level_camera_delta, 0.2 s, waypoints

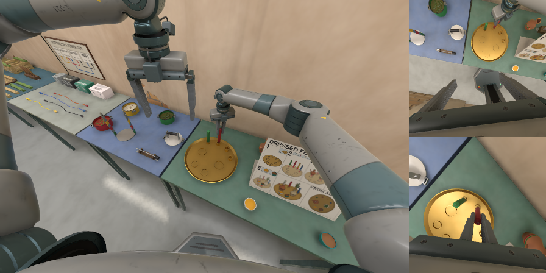R 94 608 578, 0 100 0, 98 0 21, 18. L -107 268 332, 0 100 0, 99 0 -10, 128. Base. Camera 739, 0 75 66, 100 0 0

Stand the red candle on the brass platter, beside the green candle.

R499505500500500500482 L500500500500500500500 B500500501
